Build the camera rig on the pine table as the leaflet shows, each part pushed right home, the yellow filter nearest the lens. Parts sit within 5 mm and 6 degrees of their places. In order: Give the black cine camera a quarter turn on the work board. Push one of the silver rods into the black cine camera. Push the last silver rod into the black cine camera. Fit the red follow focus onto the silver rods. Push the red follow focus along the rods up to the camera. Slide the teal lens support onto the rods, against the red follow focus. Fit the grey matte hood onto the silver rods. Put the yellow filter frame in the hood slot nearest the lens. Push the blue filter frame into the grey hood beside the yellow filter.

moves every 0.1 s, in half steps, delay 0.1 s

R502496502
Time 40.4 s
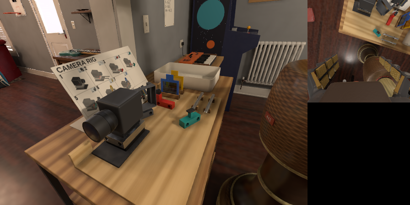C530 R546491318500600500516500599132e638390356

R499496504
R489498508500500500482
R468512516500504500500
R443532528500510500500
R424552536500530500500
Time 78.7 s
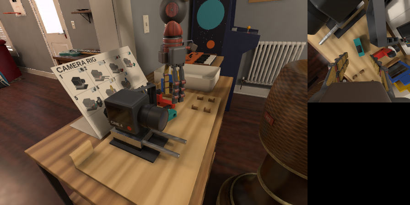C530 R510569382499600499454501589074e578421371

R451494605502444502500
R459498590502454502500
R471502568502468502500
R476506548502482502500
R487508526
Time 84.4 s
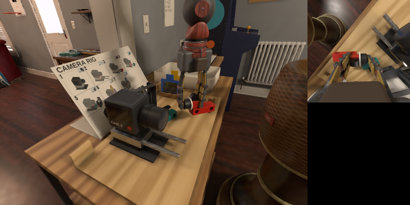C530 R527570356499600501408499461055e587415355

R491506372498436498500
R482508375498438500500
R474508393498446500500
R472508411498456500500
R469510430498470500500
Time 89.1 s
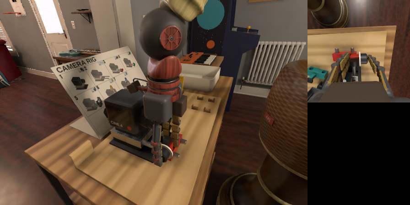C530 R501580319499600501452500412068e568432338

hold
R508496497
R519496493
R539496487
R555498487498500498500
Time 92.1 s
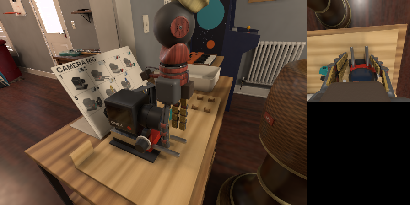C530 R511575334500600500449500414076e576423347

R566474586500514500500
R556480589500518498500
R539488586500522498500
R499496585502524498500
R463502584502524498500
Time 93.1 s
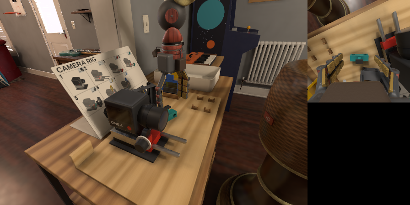C530 R510573373501600500424501434106e575423366

R493508509
R499502504502500502500
hold
hold
hold
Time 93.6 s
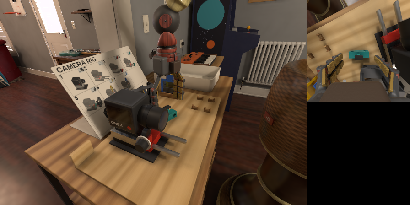C530 R507575376501600500424501436106e573425368

hold
hold
R504506499
R504518499
R504540501500500502500
R504556501
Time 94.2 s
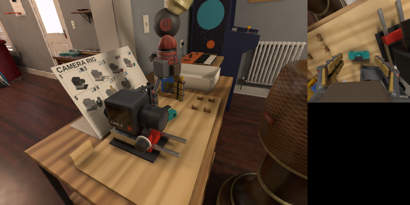C530 R507579376500600500424500436106e572427368

R504558501
R502546502
R502530502
R504514501
hold
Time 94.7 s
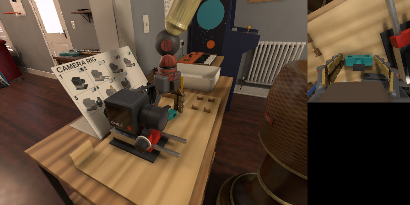C530 R507592376500600500424500436106e565435369

hold
R502498500500500500472
hold
hold
hold
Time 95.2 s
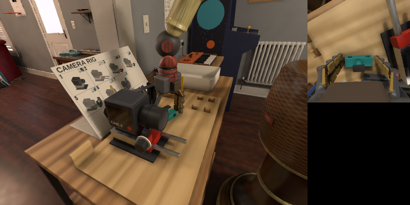C530 R507592375500600501424500436105e565436369

hold
R502496502
hold
hold
hold
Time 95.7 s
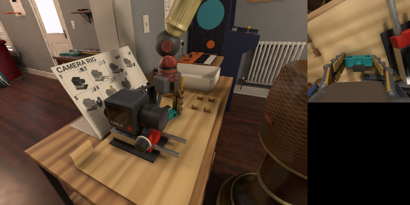C530 R507592376500600501424500436089e565436369

hold
hold
hold
R506484499
R511472494
R529456476500494500500
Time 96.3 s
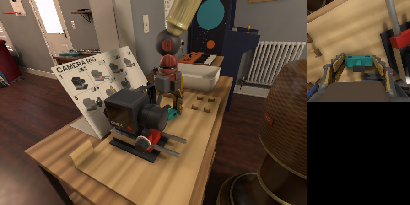C530 R508590375500600500424500436089e566435369

R548448453500488500500
R561446425500480500500
R564450403500476500500
R554456388500474500500
R539462382498474498500
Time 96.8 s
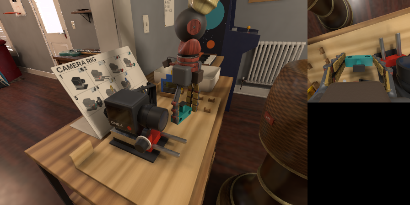C530 R522578357498600502435500424089e578422359

R523480382498474498500
R509502388498476498500
R498524407498484498500
R491538431498490500500
R486542455
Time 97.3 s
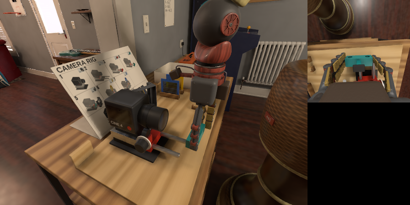C530 R526578328499600502451501413089e582420343

R485538476
R487524492
R492512501
hold
hold
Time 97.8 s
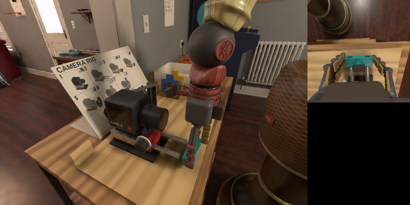C530 R522586323499600501452500412089e576428338

R502496500
hold
hold
hold
hold
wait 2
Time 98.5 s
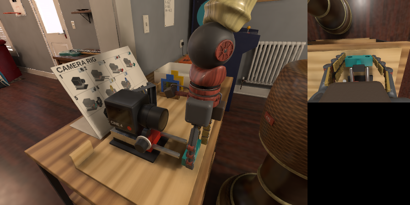C530 R522586323499600501452500412089e575428338

R499496504
R493498507
R487498510
R483496512
R485496510
R491496507
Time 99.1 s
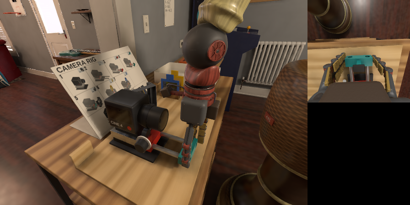C530 R519586325499600501452500412089e574429339

R497496504
hold
hold
R493496507
R482496515
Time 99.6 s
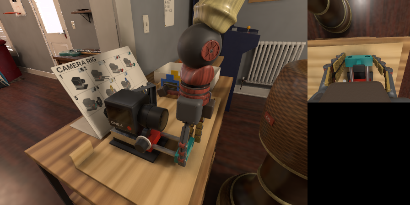C530 R518586326499600501452500412089e573429340

R463494523
R450496531
R444496534
R448496533
R461496525
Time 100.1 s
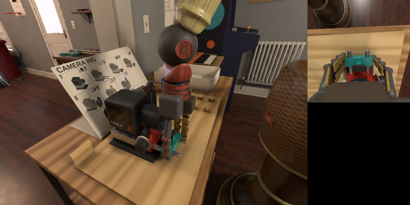C530 R507586332499600501452500412089e568432343

R474496518
R485496510
R495496505
hold
R500498502500500502513
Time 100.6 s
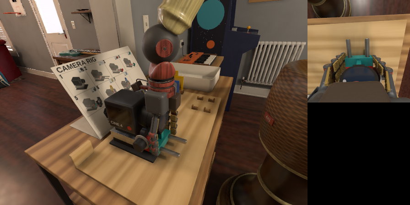C530 R500586335499600501452500412089e565435346

hold
hold
hold
hold
hold
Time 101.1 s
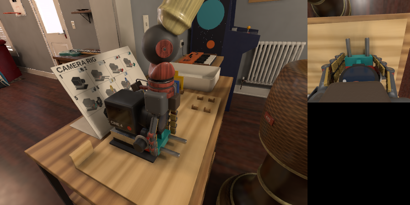C530 R500586335499600501452500412101e565435346

hold
hold
hold
hold
R510490497
R519480491
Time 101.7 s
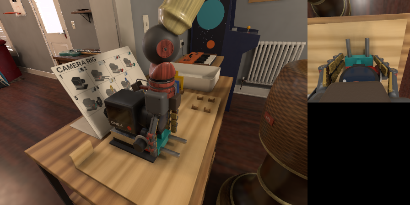C530 R500586335499600501452500412102e566434345

R536462485
R552448481500506500460
R565440487500522500460
R573440503500540500460
R577436530498562498500
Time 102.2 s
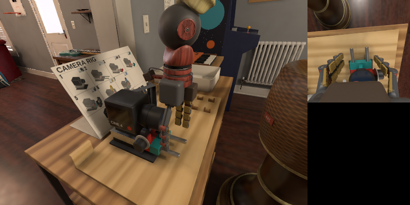C530 R510576332498600501446500416102e575425344

R576430555498580498500
R546424577498588498460
R509422588499588496460
R464432592499590496460
R431444590500590498464
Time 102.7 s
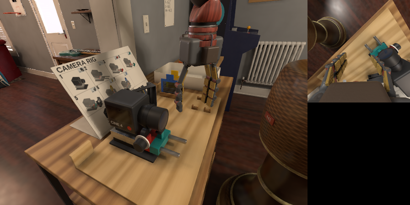C530 R524558347498600500404498472079e593410354

R411458588500590498500
R402470585500590498500
R404480579502588500500
R410488570502582500500
R425494556502566502500
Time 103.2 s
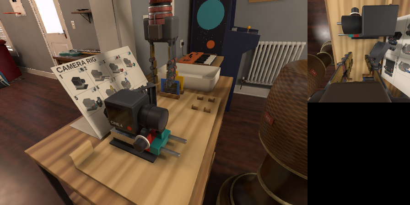C530 R497548371501600500419501559043e579417365

R441500544502550502500
R458504534500530502500
R469508526500516502500
R480508517
R491508507
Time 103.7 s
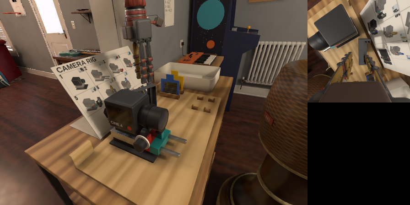C530 R483549380501600500444501583043e571424369

hold
hold
hold
hold
hold
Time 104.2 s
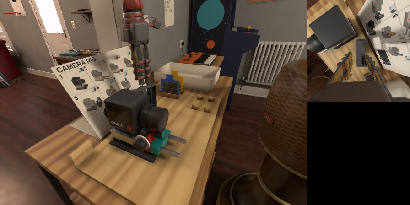C530 R483550381500600500444500583043e570424369

hold
hold
R503508504
R504520503
R504538503498502500500
R502548502
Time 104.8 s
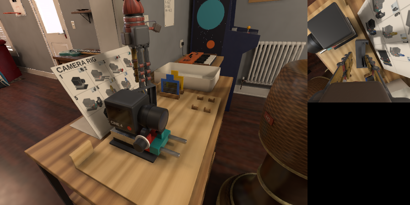C530 R483555381500600500444500583043e568427370

R504540501
R504520501500500502500
R504504501
hold
hold
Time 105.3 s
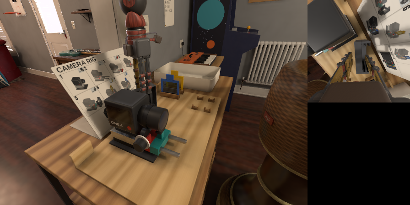C530 R483562381500600499445500583043e566429370

R502498502500500500468
hold
hold
hold
hold
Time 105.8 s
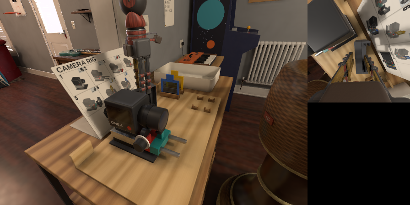C530 R483562381500600500445500583034e566429370

hold
hold
hold
hold
hold
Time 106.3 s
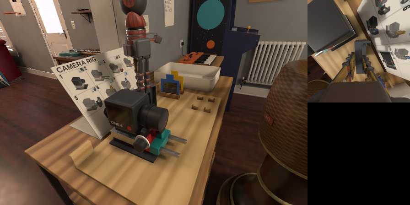C530 R483562381500600500445500583022e566429370

hold
hold
R504484499
R512470496
R536452485500498502500
R565444469500494502500
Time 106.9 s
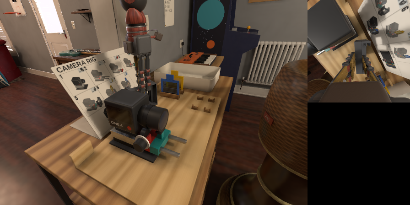C530 R484558380500600499445500583022e568428370

R591448454500484500500
R605462442502476500500
R608474431502472500500
R605474424500472498500
R600474418500470498500
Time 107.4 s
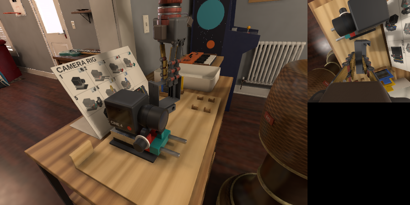C530 R510548365497600501430498571022e588411362

R595472413500470500500
R582476404500472500500
R566484401500474498500
R540500402500480498500
R516516407500488500500
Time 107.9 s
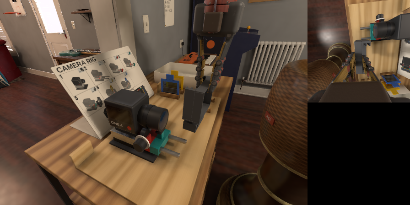C530 R532544341497600502414497551022e608403353

R493532416
R479540430
R471538451
R472530473
R481518490
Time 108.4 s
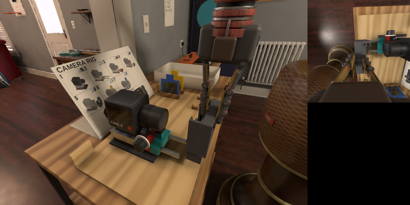C530 R529553322497600502413497548022e600407344

R490508499
R498502502
hold
hold
hold
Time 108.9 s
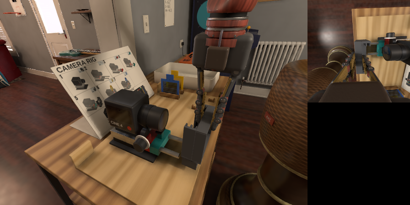C530 R527556321497600501413497549022e596410342

hold
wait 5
R499496504
R493496507
R487496510
R483496510500498500500
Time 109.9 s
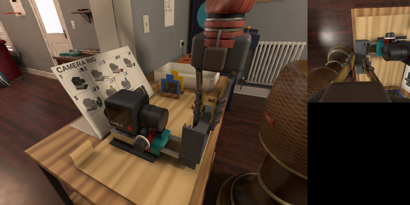C530 R525556322497600501413497549022e595411343

R485496510
R489496509500500502500
hold
hold
hold
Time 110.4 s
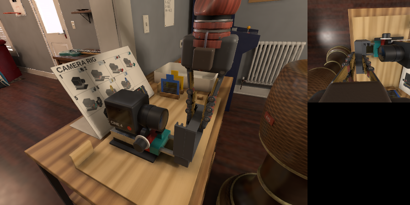C530 R522556324497600501412497548022e593411343

hold
R495494505
R485494510
R470494520
R459494526
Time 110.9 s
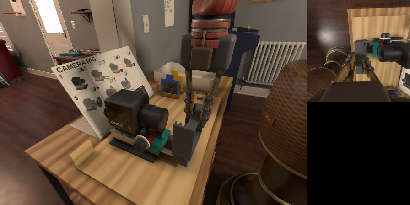C530 R520556325497600501412497548022e591412344

R463494523
R472496520
R482496515
R489494509
R495494505
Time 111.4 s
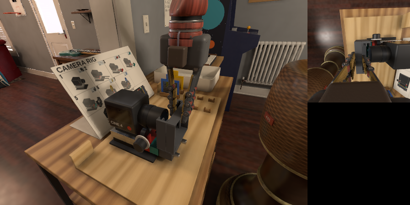C530 R511556329497600501412497548022e587414345

hold
R502496502
R504498499500500502513
hold
hold
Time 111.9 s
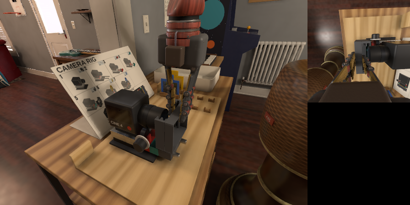C530 R511556330498600501413497548022e586415346

R504496501
hold
hold
hold
hold
